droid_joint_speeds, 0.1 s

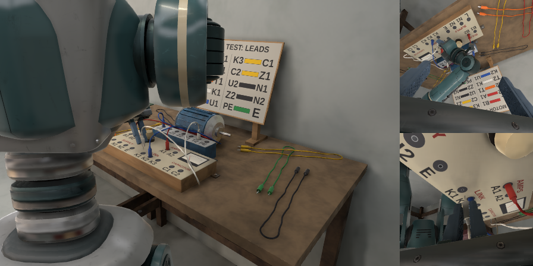R joints 81 -4 -107 54 106 -105 -158, 422 -29 91, -47 -34 -81, 59 -81 0, 11. L joints 122 64 -93 118 112 -74 -26, 421 182 401, 32 -42 -85, 95 19 26, 110. Torso joints 453. Base. Camera -429 -255 456, 93 4 -37, 4 -100 0

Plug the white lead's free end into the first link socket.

[0.00, 0.00, 0.00, 0.00, 0.00, 0.00, 0.00, 1.00, 0.00, 0.00, 0.00, 0.00, 0.00, 0.00, 0.00, 0.00, 0.000, 0.000, 0.000, 0.00]
